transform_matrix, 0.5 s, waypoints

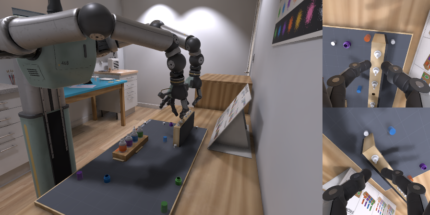R 593 126 170, 3 19 -98, -86 50 7, 14, tips 0 -17 145, 23 102 129, 0 15 147, -23 102 129. L 594 350 169, -6 -1 -100, 100 0 -6, 15, tips 0 17 145, 23 -100 132, 0 -16 147, -23 -100 132. Base. Camera 815 -634 440, -36 89 -29, 92 38 2
right matrix: -0.505 -0.863 0.030 0.593 -0.845 0.501 0.189 0.126 -0.178 0.071 -0.981 0.170; gripper: 0.014; thumb: 0.000 -0.017 0.145; index: 0.023 0.102 0.129; middle: 0.000 0.015 0.147; ring: -0.023 0.102 0.129
left matrix: -0.001 0.998 -0.059 0.594 1.000 0.000 -0.014 0.350 -0.014 -0.059 -0.998 0.169; gripper: 0.015; thumb: 0.000 0.017 0.145; index: 0.023 -0.100 0.132; middle: 0.000 -0.016 0.147; ring: -0.023 -0.100 0.132
base: 0.000 0.000 0.000

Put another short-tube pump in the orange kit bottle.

right matrix: -0.512 -0.858 0.033 0.591 -0.840 0.508 0.188 0.127 -0.179 0.069 -0.982 0.143; gripper: 0.008; thumb: 0.000 -0.013 0.144; index: 0.023 0.101 0.131; middle: 0.000 0.011 0.146; ring: -0.023 0.101 0.131
left matrix: -0.001 0.998 -0.060 0.594 1.000 0.000 -0.014 0.351 -0.014 -0.060 -0.998 0.169; index: 0.023 -0.103 0.128; ring: -0.023 -0.103 0.128
